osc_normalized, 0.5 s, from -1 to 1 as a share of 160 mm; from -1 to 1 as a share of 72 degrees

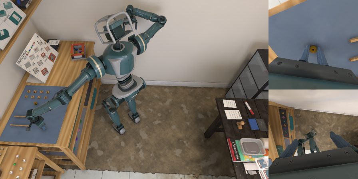R 331 -357 287, 1 1 -100, -39 -92 -1, 110. L 68 767 24, -1 0 -100, 96 28 -1, 25. Base. Camera -884 593 1402, 45 -37 -81, -64 -77 0

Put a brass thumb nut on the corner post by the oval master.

[0.000, 0.000, 0.000, 0.000, 0.000, 0.000, -1.00, 0.122, -0.127, 0.438, 0.001, -0.001, -0.014, 1.00, 0.000, 0.000, 0.000]
